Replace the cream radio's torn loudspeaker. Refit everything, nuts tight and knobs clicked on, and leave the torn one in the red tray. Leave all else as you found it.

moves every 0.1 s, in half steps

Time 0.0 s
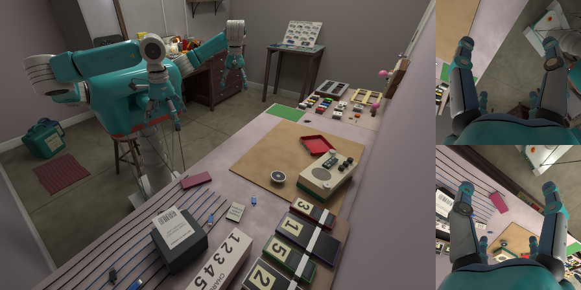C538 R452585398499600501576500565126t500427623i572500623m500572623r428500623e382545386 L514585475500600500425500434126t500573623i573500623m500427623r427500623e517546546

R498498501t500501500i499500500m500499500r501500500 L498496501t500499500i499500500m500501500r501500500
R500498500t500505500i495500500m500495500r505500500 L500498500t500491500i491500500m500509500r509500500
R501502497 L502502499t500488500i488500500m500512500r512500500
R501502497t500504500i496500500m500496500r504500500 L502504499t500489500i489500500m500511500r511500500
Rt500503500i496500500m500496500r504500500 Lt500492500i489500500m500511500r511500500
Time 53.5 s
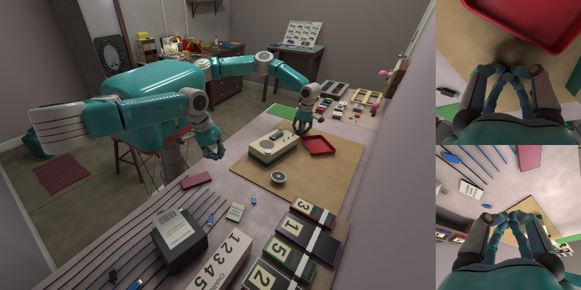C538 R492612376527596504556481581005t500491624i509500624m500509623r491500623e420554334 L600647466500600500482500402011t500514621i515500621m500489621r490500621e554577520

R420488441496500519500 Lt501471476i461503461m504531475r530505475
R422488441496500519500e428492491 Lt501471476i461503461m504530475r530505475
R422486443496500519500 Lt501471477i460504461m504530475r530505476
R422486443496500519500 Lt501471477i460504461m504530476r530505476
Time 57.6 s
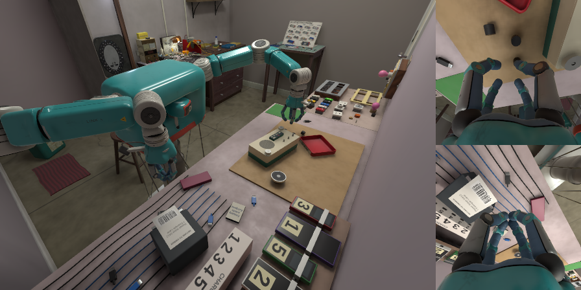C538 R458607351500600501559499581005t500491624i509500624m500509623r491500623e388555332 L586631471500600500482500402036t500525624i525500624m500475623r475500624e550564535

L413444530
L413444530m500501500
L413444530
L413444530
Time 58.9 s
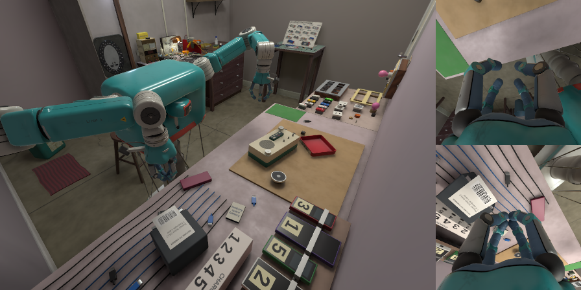C538 R458607351500600501559499581005t500491624i509500624m500509623r491500623e388555332 L547607484500600500482500402033t500523623i524500623m500477623r476500623e538554556

hold
L496496501
hold
L498496500
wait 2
B500500498
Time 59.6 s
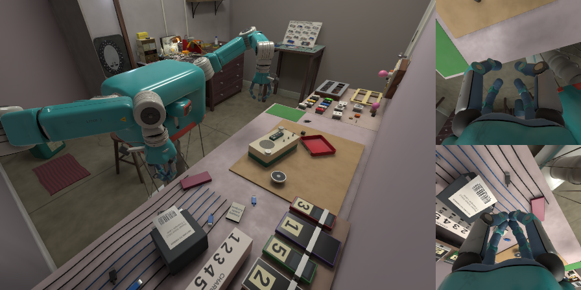C538 R458607351500600501559499581005t500491624i509500624m500509623r491500623e388555332 L547607484500600500482500402033t500523623i524500623m500477623r476500623e538554556

B498500491
B495500481
L496496501 B493500469
R494496502 B491499460
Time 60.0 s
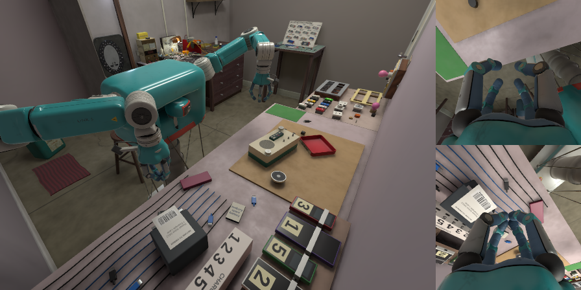C538 R451607352500600501562499578005t500491624i509500624m500509623r491500623e380555335 L546607480500600500477500403033t500523623i524500623m500477623r476500623e541554552

B489498451
L501498497 B487497442
L499498498 B485496433
R498498501 B483495424
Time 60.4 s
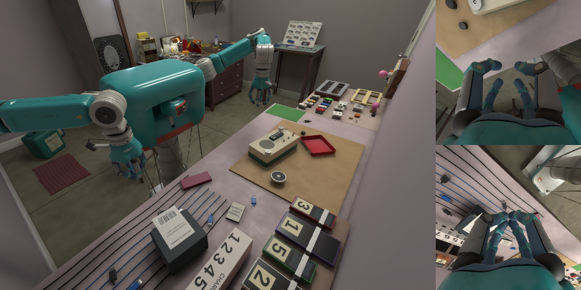C538 R431607354500600501572499569005t500491624i509500624m500509623r491500623e359555347 L543607468500600500464500407033t500523623i524500623m500477623r476500623e548554540

L500498500500502500500 B482494413
R498498501498502501500 L499498498 B482492404
B481491398
R500498500500500500500 B481489394
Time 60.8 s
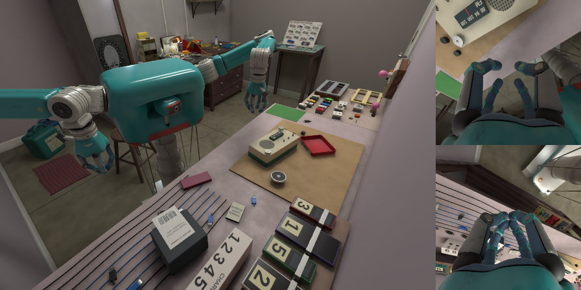C538 R404607361500600500585500553005t500491624i509500624m500509623r491500623e332555369 L536607450500600500446500416033t500523623i524500623m500477623r476500623e555554520

R498496501 B482488392
B483486392
R499498499 B484484393
B485482397
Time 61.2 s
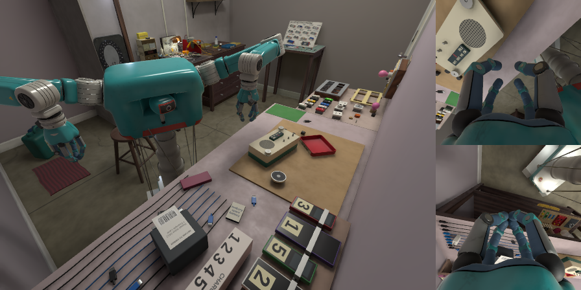C538 R374607376500600500595500532005t500491624i509500624m500509623r491500623e306555400 L524607432500600500428500430033t500523623i524500623m500477623r476500623e558554496

B487480403
B489479409
B490477416
B491476427
